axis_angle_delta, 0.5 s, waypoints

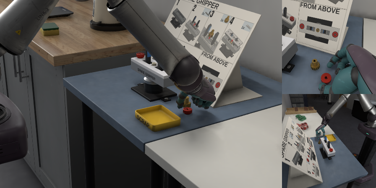R 628 -39 35, 2 55 -83, 100 1 3, 23, tips 16 20 124, 15 73 125, 6 43 74, -10 41 63, -21 39 58. Base. Camera -121 -1021 577, 47 79 -39, 86 -51 1

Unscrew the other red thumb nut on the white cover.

position: -0.2 9.3 10.8; rotation: -0.93 -0.12 0.34 28.7; gripper: 2.4; thumb: 0.0 0.0 0.0; index: 0.0 0.0 0.0; middle: 0.0 0.0 0.1; ring: 0.0 -0.1 0.2; little: 0.0 0.0 0.2
base: 0.0 0.0 0.0
